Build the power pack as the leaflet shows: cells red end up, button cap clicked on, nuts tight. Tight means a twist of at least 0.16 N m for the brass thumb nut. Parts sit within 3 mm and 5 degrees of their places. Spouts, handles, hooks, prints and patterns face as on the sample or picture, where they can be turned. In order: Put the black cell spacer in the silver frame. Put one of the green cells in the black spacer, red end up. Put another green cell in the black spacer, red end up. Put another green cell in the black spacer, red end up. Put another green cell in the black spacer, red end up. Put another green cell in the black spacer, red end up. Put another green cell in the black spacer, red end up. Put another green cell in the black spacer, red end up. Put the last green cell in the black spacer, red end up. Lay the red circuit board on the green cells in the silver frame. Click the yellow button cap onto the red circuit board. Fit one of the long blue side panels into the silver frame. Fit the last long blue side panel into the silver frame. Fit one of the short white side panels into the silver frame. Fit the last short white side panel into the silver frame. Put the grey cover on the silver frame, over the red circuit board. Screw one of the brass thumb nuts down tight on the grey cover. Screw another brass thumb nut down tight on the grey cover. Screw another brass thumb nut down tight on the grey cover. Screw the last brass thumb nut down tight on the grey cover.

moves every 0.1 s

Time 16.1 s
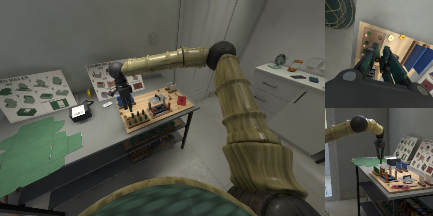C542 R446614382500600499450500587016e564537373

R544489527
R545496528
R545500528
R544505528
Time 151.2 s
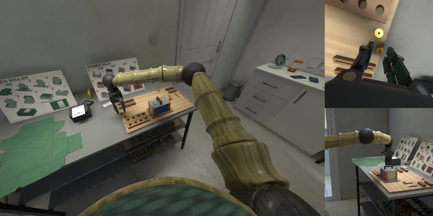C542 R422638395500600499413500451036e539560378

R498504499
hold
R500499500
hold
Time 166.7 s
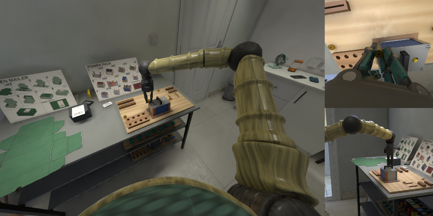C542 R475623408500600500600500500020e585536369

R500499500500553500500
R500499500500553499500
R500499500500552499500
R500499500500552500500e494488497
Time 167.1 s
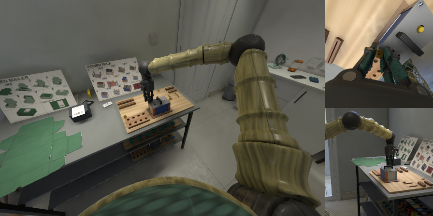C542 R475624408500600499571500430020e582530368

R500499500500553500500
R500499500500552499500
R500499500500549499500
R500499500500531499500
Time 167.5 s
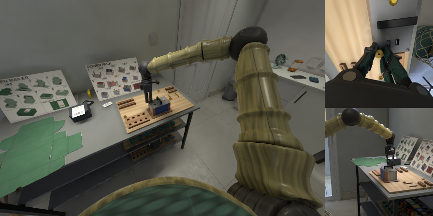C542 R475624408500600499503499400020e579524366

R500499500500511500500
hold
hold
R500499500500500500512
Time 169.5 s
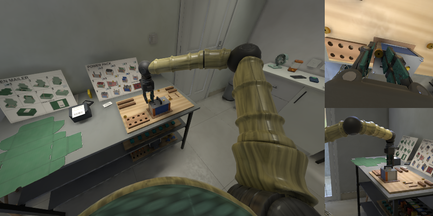C542 R475624408500600499587500550032e585539370

R499500499500447500500
R500500499500447500500
R500500500500448500500
R500500500499448500500
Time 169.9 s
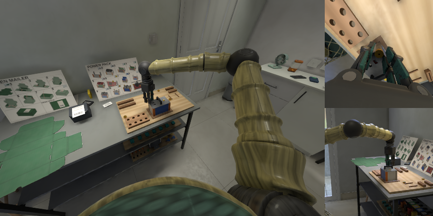C542 R475624408500600500526500597032e587544371

R500499500499448500500e503512502
R500500500500448501500
R500500500500448501500
R500500499500447500500
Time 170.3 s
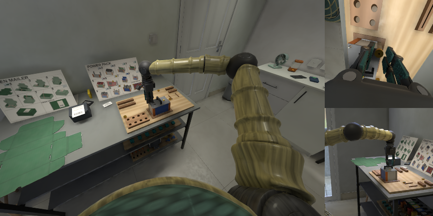C542 R475623408500600499451500587032e588548372

R499500499500447500500
R499500500500447500500e501510502
R500500500500448500500
R500500500500448500500
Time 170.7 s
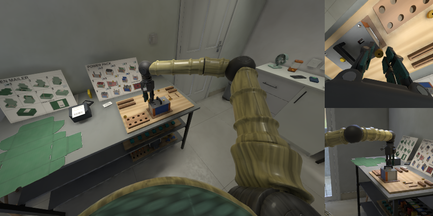C542 R475623408500600499404500527032e589551372

R499500499500448500500
R499499500500447500500
R499499500500447500500e502509501
R500500500500448500500
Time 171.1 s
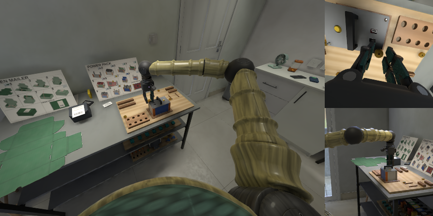C542 R475623408500600499413499451032e589554373

R500501500500448500500
R500500500500460500500
R500500499500480500500
hold
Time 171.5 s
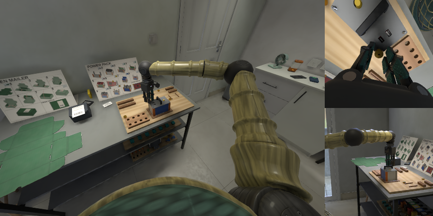C542 R475623408500600499453499412032e589556373

hold
R499499500500500500468
hold
hold
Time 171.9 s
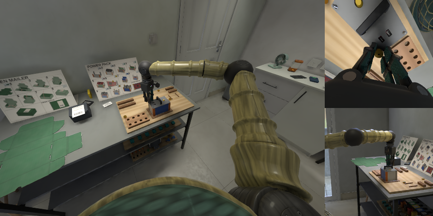C542 R475623408500600499453499412021e589556373

hold
R500500500500512500500
R500500500500533500500e499498500
R500500500500547499500
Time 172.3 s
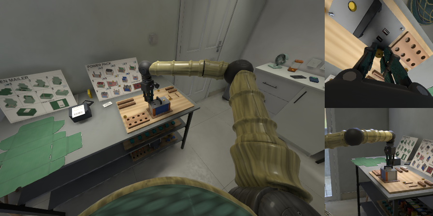C542 R475623408500600499435499424020e589555373

R500500500500551499500
R500500499500552499500e500494499
R500500499500552499500
R500500499500552499500
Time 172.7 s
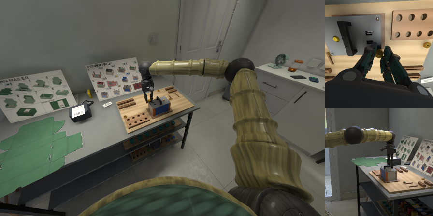C542 R475624408499600499400499491020e589553372

R500500499500552499500
R500500499500552499500e499494499
R500500499500553499500
R500500499500552499500
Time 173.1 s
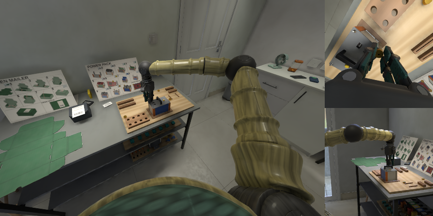C542 R475624408500600500423500563020e588549372

R500500499500552499500
R500500499500552500500e498494499
R500500499500552500500
R500500499500552500500
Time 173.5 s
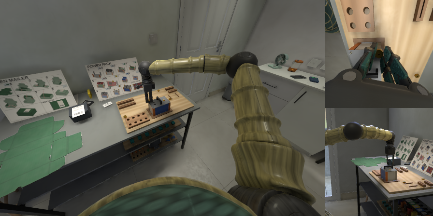C542 R475623408500600500489500599020e588546371

R500500499500552500500
R500500499500540500500
R500500500500519500500
R500500500500505500500
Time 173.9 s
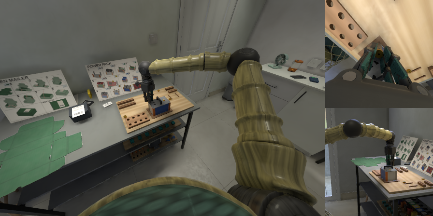C542 R475624408500600500543501590020e587542371

hold
hold
R500500500500522500500e499499500
R500500500500544500500
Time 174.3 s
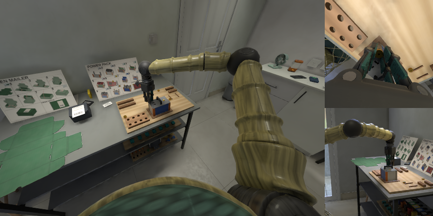C542 R475624408500600500555501584020e587542371

R500500500500552500500
R500500500500552500500
R500500500500553500500e496490498
R500500500500552500500
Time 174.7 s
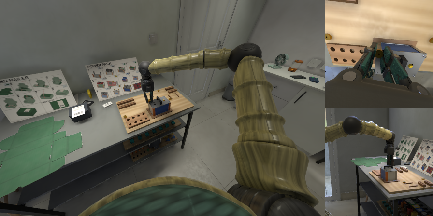C542 R475624408500600499598501521020e585538370

R500500500500537500500
R500500500500517499500
hold
R500500500
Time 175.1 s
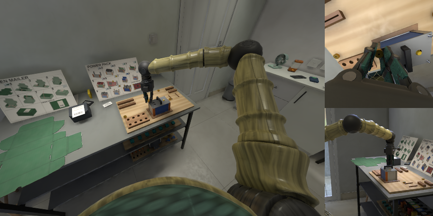C542 R475624408500600499599500488020e584535369

R500500500500501500500
R500500500500515500500
R500500500500536500500
R500500500500549500500e496489497
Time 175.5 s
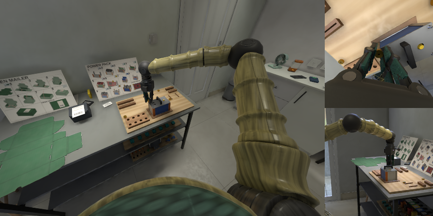C542 R475624408500600499593500464020e584534369

R500500500500553500500
R500500500500554499500e494487497
R500500500500555499500
R500500500500545499500
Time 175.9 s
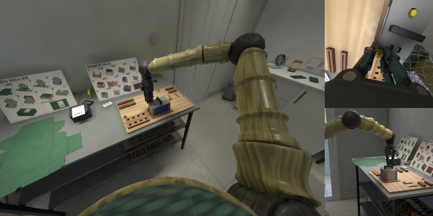C542 R475624408500600499542499409020e582529367

R500500500500525499500
hold
hold
hold
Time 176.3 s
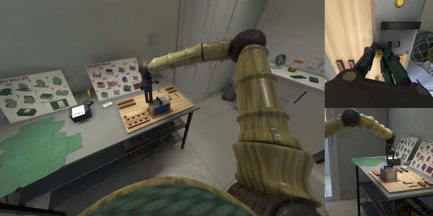C542 R475624408500600499521499402020e580527367

hold
R500500500501516500500
R500500500501529500500
R500499500500523500500
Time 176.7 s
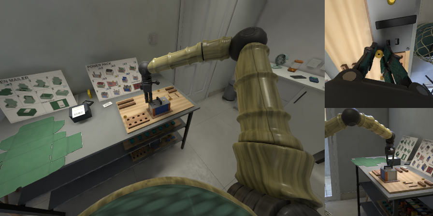C542 R475624408500600500501500400020e580524366

hold
R500499500500502500500
hold
R500499500500501500512
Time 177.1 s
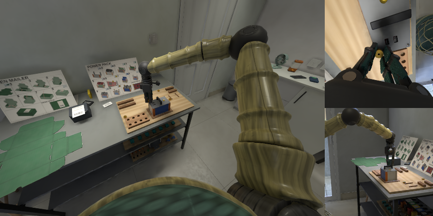C542 R475624408500600499493499400019e579524366

hold
hold
hold
R499500499500496500500
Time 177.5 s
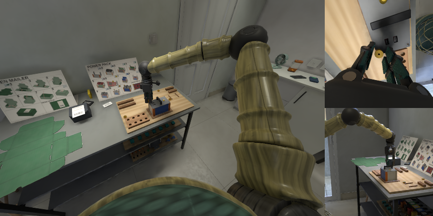C542 R475624408500600499493499400032e579524366

R499500499500478500500e504510503
R500500500500459500500
R500501500500450500500
R500500500500448500500
